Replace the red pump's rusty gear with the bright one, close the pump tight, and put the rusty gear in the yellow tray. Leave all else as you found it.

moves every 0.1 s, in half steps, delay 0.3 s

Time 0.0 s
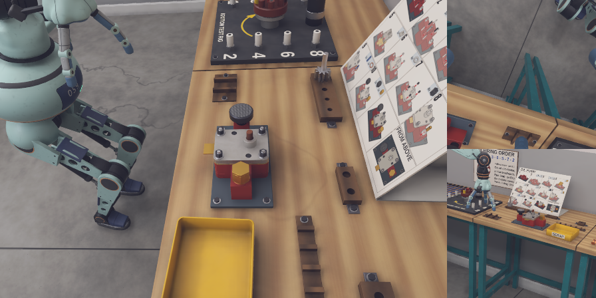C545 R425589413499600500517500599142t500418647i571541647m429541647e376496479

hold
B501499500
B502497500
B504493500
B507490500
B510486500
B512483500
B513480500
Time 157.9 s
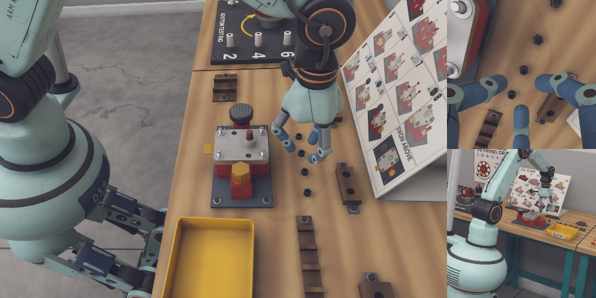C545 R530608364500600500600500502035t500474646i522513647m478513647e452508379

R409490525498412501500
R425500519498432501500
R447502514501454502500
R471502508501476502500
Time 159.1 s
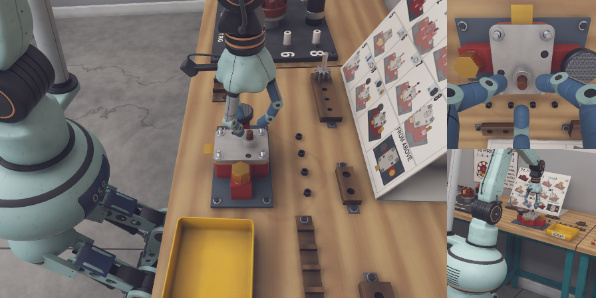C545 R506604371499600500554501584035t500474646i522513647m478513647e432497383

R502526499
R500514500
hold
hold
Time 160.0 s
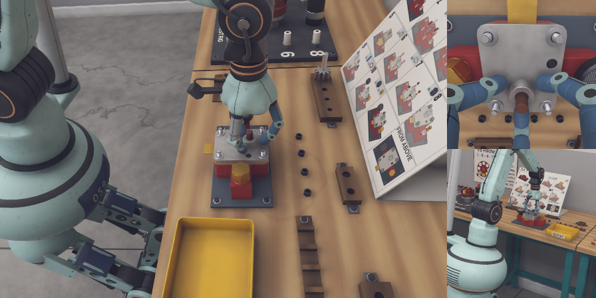C545 R506613371500600500553500585031t500476646i521512647m480511647e436499382

Rt500504501i495497500m501500500
Rt500504499i494497497m507496497
Rt500513493i482490489m519489489
Rt500517490i477487485m525486484
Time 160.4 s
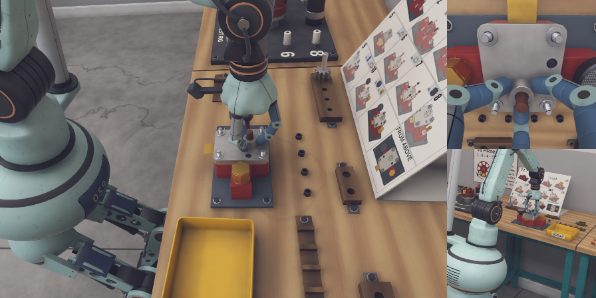C545 R506612371500600500553500585023t500481647i517510648m483510648e436499382

hold
Rm523487485
hold
Rt500516491i478487485m524487485
hold
Rt500518491i476486485m525487484
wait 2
R500490500500500503500
R500482500499500506500
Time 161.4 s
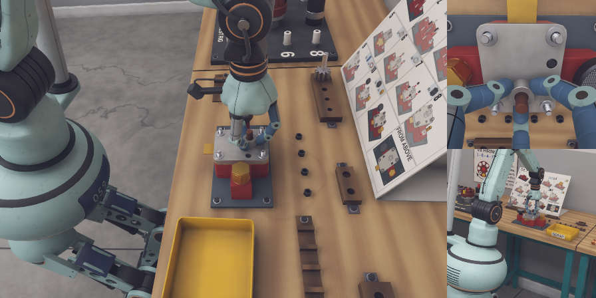C545 R506613371500600500553500585020t500482646i516509646m484508646e436499382

R503480500499500506500
R503480500499500506500t500519490i475486483m526486483
R500476500501500504500t500520489i473485481m528485481
R500474500t500523487i470483478m530484478
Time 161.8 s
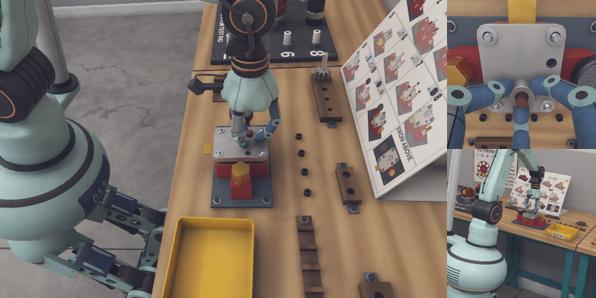C545 R506610371497600500553502585020t500482646i516509646m485508646e436499382

R500468500
R501462504
R513460523
R527464545
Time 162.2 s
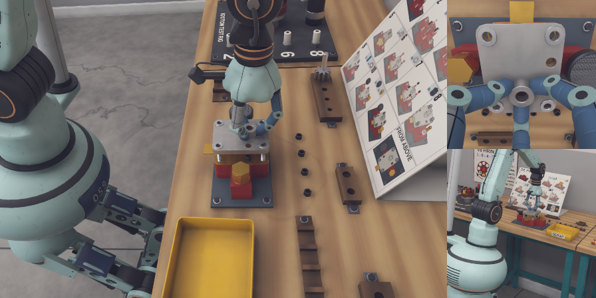C545 R506603371495600500553503585019t500482646i516508646m485508646e435498383

R541478570
R553492588
R559498599
R558502597
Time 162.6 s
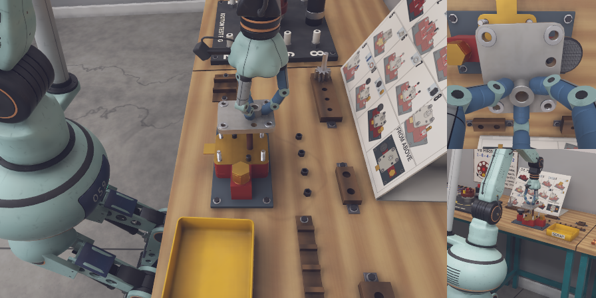C545 R512597381495600500553503585019t500482646i516508646m485508646e435498385

R558512597
R557528593
R544556573
R529580549
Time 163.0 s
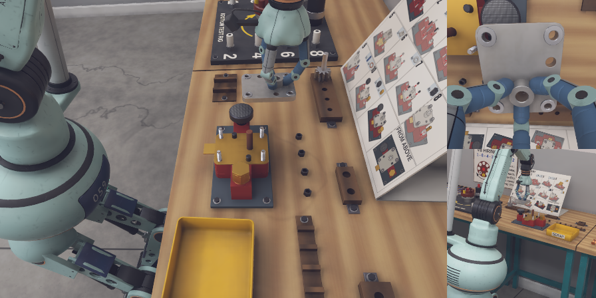C545 R525598402495600499553503585019t500482646i516508646m485508646e447505390

R515586524
R505576506
R500558500
R499540498
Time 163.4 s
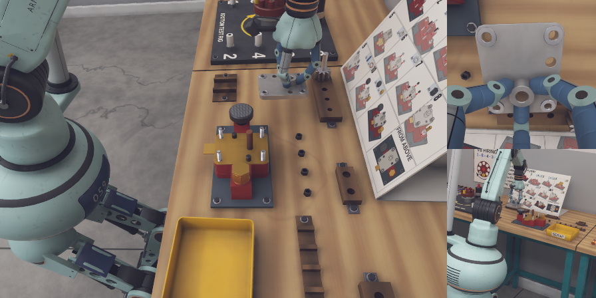C545 R532614414495600499553503585019t500482646i516508646m485508646e458513396

R500520500i469484477m529484479
hold
R499500498
hold
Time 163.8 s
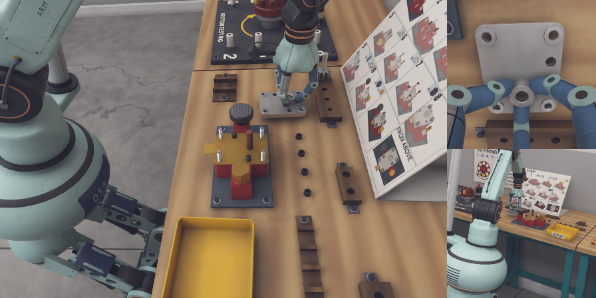C545 R532624414495600500553503585019t500482646i516508646m485508646e462517397

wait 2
R500500500
R500504500
R500506500
R500508500
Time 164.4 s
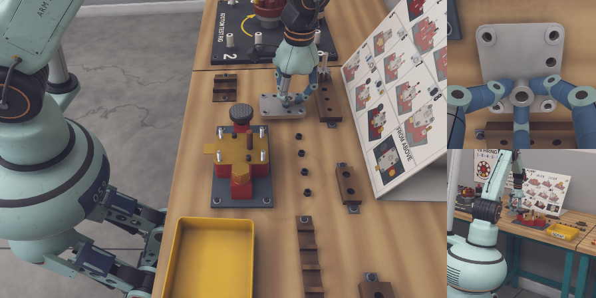C545 R532624414495600500553503585019t500482646i516509646m485508646e462517397

R500508500
R500498500
hold
hold
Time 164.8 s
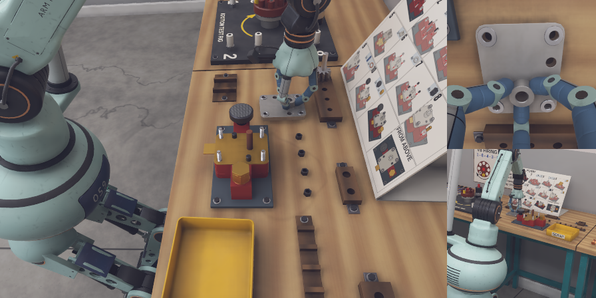C545 R532625414495600500553503585019t500482646i516508646m485508646e462517397

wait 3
Rt500522487i470485478m527485481
R500500500t500511495i484492492m514492493
Rt500499500i500500501m500500501
Rt500498500i502501500m498501500
Rt500496500i503502500m497502500
Rt500494500i505503499m494504500
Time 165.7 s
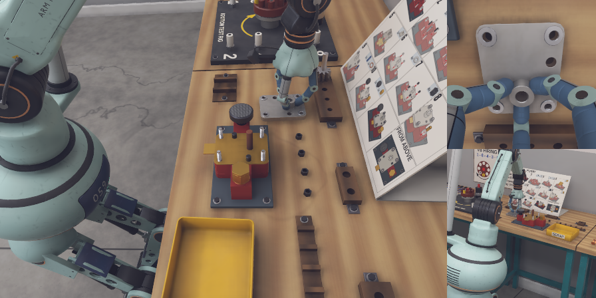C545 R532625414495600500553503585020t500482646i516509647m485508646e462517397

Rt500494500i505504499m493504500
Rt500497500i503503499m493504500
Ri501501500m494504500
R500486500m495503501
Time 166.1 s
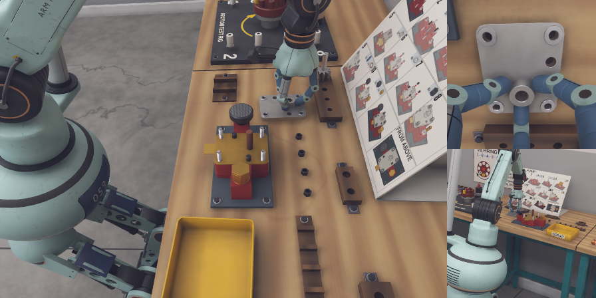C545 R532625414495600500553503585030t500476646i521511647m481511646e462517397

R500462500
R500462500m501500501
R500482500m503498500
Rm503498500
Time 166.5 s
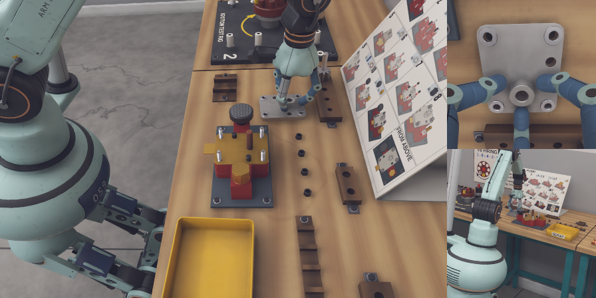C545 R532623414495600500553503585038t500474646i523513646m475515646e461516396

R500500500
Rt500498500i502501500m499501500
R500484500500506500500t500486500i512507500m488507500
R500460500500514500500t500474500i522513500m478513500
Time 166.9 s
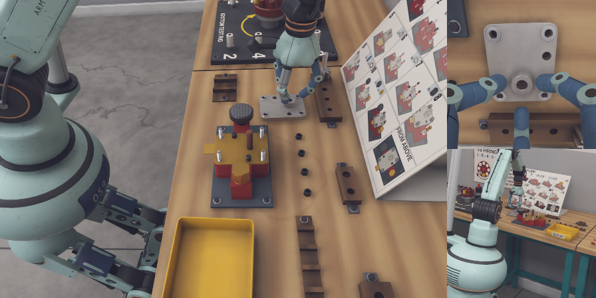C545 R532619414495600500553503585036t500474646i523513646m477513647e460515396

R491438492499526498500t500477500i520512500m480512500
R478422482499536498500
R457432463497542500500
R438460442497544500500m498501500
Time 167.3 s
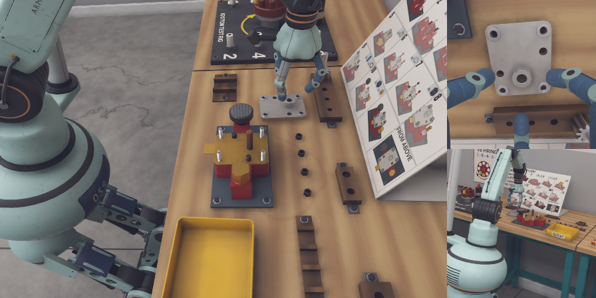C545 R531611413496600500562503578078t500452647i540523647m460523647e456512395

R425482430499542498500
R422494429500538500500
R421500428498538501500
R422500427497538500500
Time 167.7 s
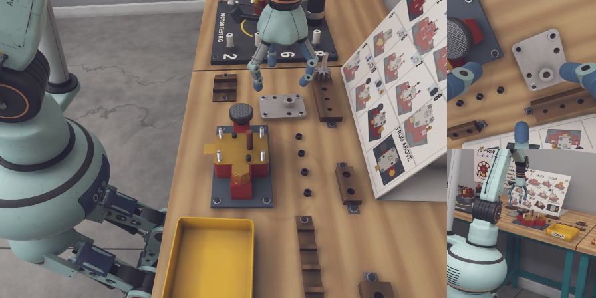C545 R519601402498600500584502555089t500447646i545526646m455527647e442502390

R424500428499536498500
R421500428499536498500
R426506434498536501500
R432514439498538501500
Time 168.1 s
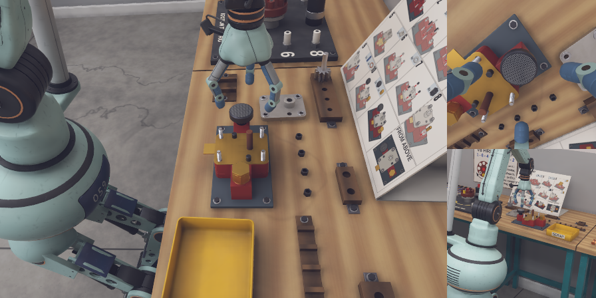C545 R501601386499600500596501528089t500447646i545526646m454527647e426495385

R455526457497532500500
R478538479498524501500
R496532495500514500500
R502516499
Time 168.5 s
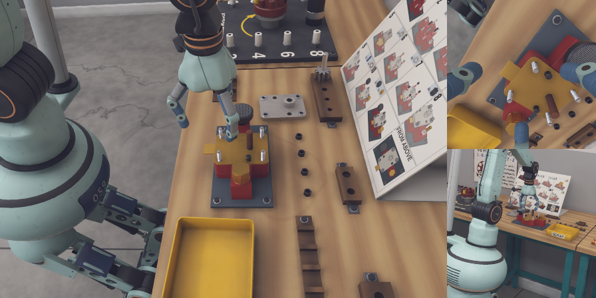C545 R487604373500600500600500502089t500447646i545526646m454527647e416492385

R500502500
hold
hold
R500512500
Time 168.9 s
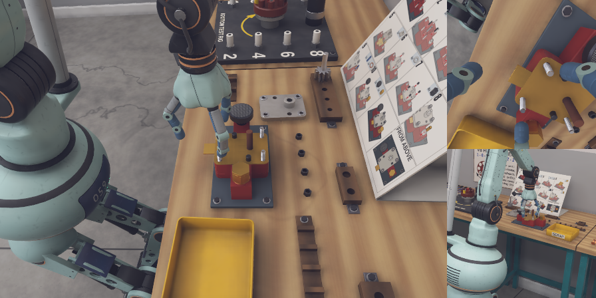C545 R487608372500600500600500495089t500447646i545526646m454527647e418493385

R500528500
R502538499
R500538500500498500500
R500526500
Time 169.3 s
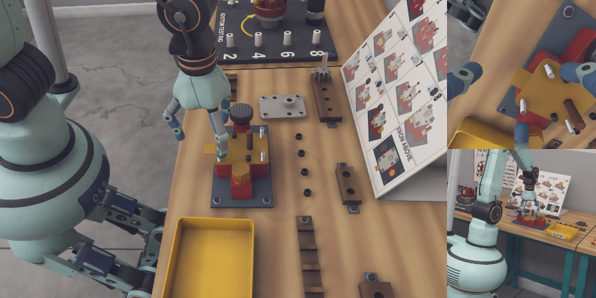C545 R487611372500600500600500495089t500447646i545526646m454527647e420493384

R500510500
hold
hold
Rt500505500i495497500
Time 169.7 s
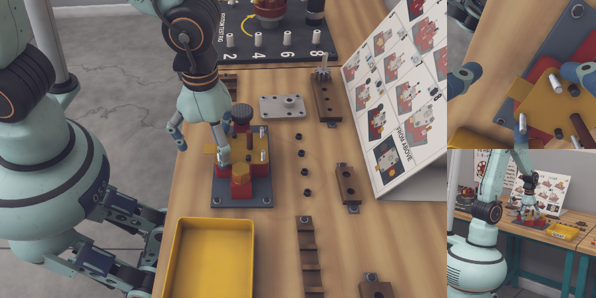C545 R487616372500600500600500496090t500447646i546526646m454526647e424494384

hold
Rt500505500
Rt500505500
Rt500505500i495498500
Rt500505500
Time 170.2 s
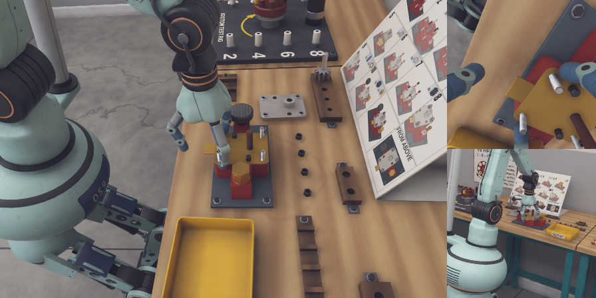C545 R487616372500600500600500496086t500451646i545526646m453526647e424494384

Rt500505500i499500500
Rt500505500
Rt500505500
Rt500505500i499500500
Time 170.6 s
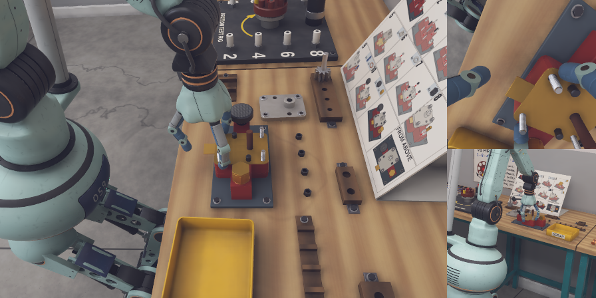C545 R487616372500600500600500496082t500457646i544525646m453526647e424494384

Rt500505500
Rt500505500
Rt500505500
Rt500505500
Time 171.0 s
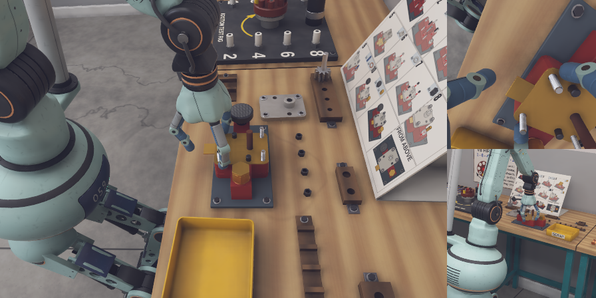C545 R487616372500600500600500496079t500463646i545526646m453526647e424494384

Rt500505500
Rt500505500
Rt500505500
Rt500505500
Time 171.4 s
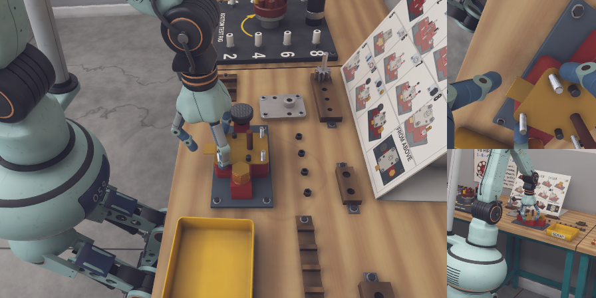C545 R487616372500600500600500496075t500470646i545526646m453526647e424494384

Rt500505500
Rt500505500
Rt500505500
Rt500505500
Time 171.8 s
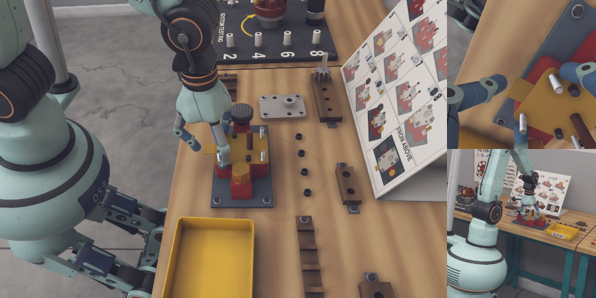C545 R487616372500600500600500496070t500477646i545526646m453526647e424494384

Rt500505500
Rt500505500
Rt500502499i495497500m505498500
Rt500504498i491495500m509495500
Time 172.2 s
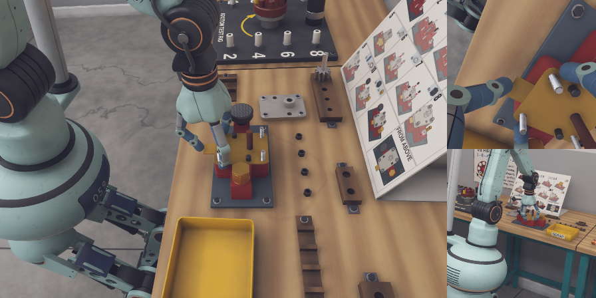C545 R487616372500600500600500496067t500482647i545526646m453527647e424494384

hold
Rt500505498i491495500
Rm509495499
Rt500504498i490495499m510495499
Rt500503498i489494499m510495499
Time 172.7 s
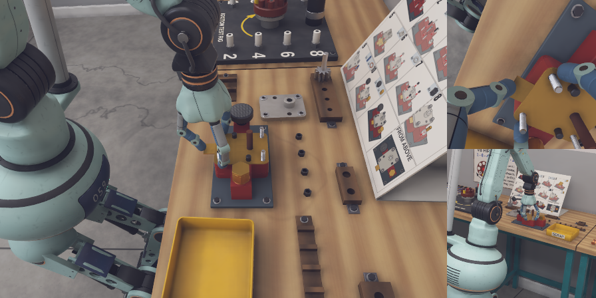C545 R487616372500600500600500496061t500486645i543524646m455525647e424494384

Rt500504498i487494499m512494499
hold
R497504500500500503500
Ri487494498
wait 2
R497498500
R497492500
R500484500
R500478500
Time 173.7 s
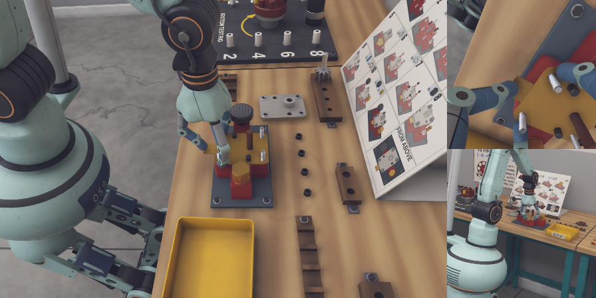C545 R487616372500600500600500496059t500487645i543524646m456524646e423494384

R500476500
R500476500
R500476500
R500478500
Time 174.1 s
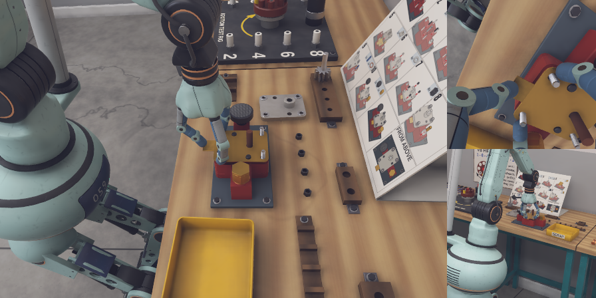C545 R487613372499600500600501496058t500488644i543523646m456523647e421493384

R500478500
R500478500
R500478500
R498478501
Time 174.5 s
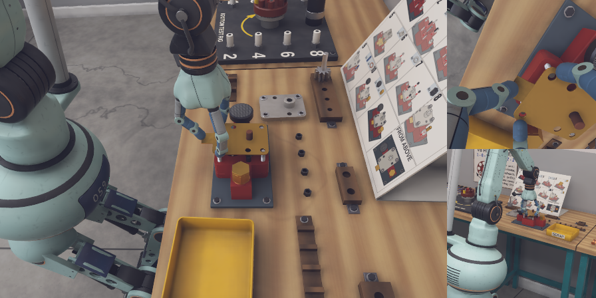C545 R487608372499600500600501496058t500487644i543523646m456523647e418492385

R499474508
R500472518
R499482540
R497494559
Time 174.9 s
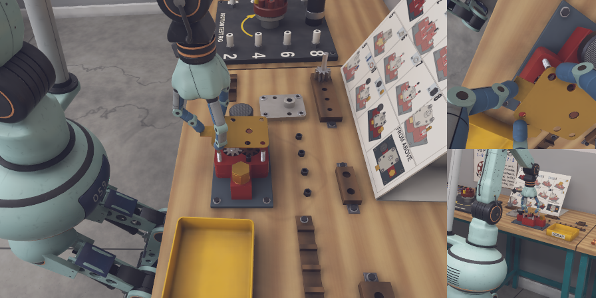C545 R486603373499600500600501496058t500487645i543523646m456523647e415492385

R496500578
R495500586
R495500592
R494502597
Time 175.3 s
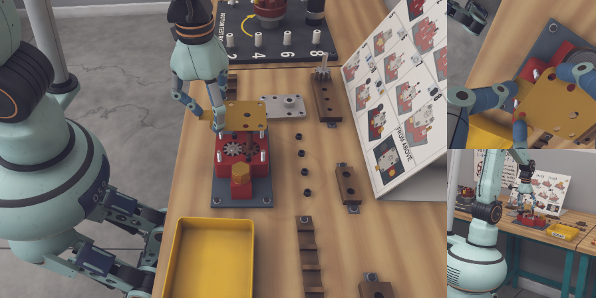C545 R486600385499600499600501496058t500487645i543523646m456523647e412491386

R494502597
R493500596503502500500
R493502596
R494504595
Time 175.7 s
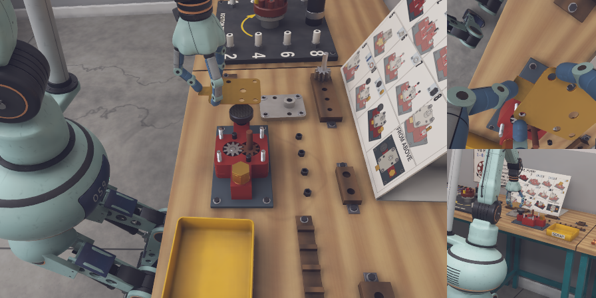C545 R485600403499600499600500496058t500487645i543523646m456523647e414492385

R496516591
R497530585
R497550567
R498566548
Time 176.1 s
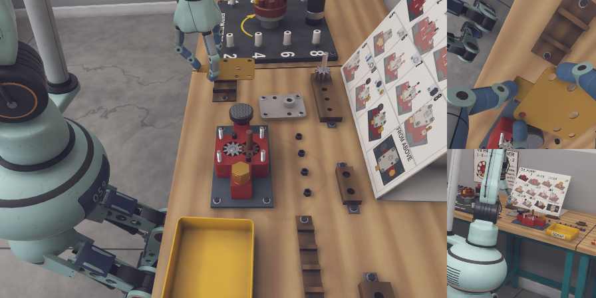C545 R483601425499600499600501495058t500487645i543523646m456523647e420493389

R499566527
R500558510
R500544503
R500530500
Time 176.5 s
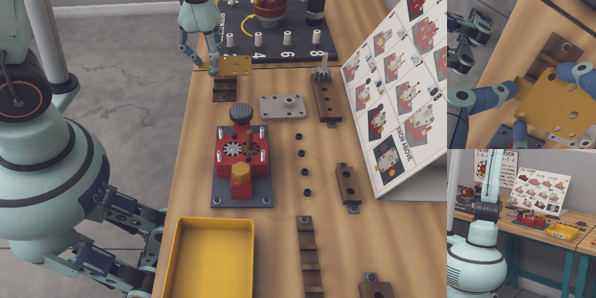C545 R483613438499600499600501495058t500487645i543523646m456523647e430496396

hold
R499502498
R500500500
hold
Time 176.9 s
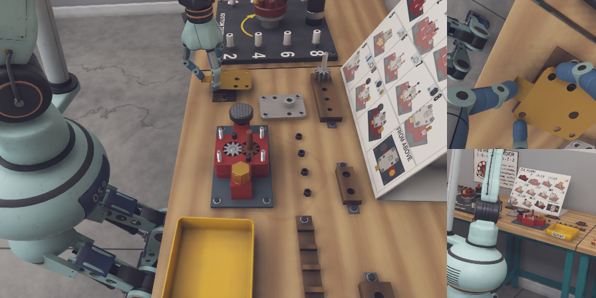C545 R482622439499600500600501495058t500487645i543523646m456523647e434498399

hold
R500502500
R500506500
R500506500
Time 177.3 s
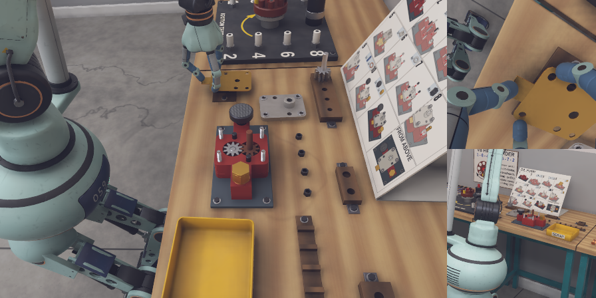C545 R483622439499600500600501495058t500487645i543523646m456523647e434498399

R499506498
R499506498
R500506500
R500508500
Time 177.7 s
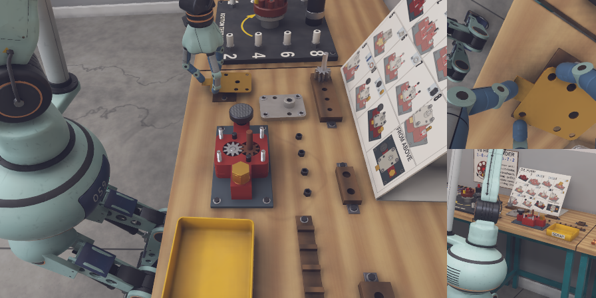C545 R482624439499600500600501495058t500487645i543523646m456523647e435499399

R500500500
hold
hold
hold
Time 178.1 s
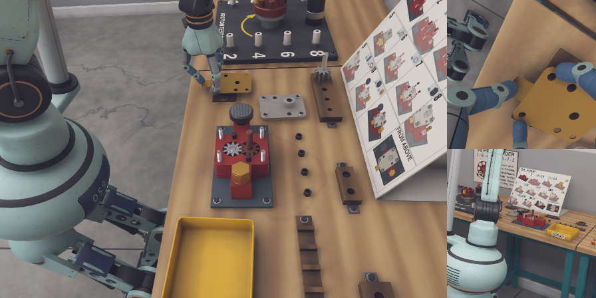C545 R482624438500600500600500495058t500487645i543523646m457523647e435499400

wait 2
Rt500503499i488495499m511496499
Rt500490502i493498500m507499500
Rt500470503i500502500m500503500
Rt500463502i504505500m497505500
Rt500470500i505506500m496505500
Ri505505500m496505500
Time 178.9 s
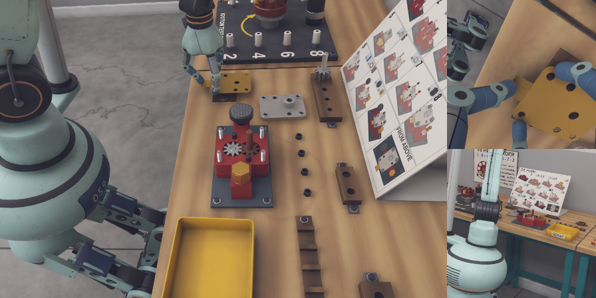C545 R482624438499600500600501495065t500476647i543522647m456522647e435499400

Rt500494499i502502500m497503500
Rm499501500
R500496500m500499500
R500482500
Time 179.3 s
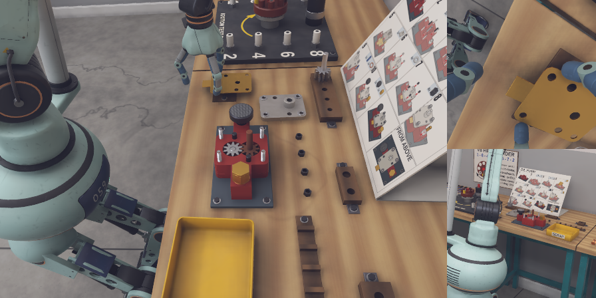C545 R482624439499600500600501495093t500446647i547528647m453528647e435499400

R500474500
R500484500
hold
hold
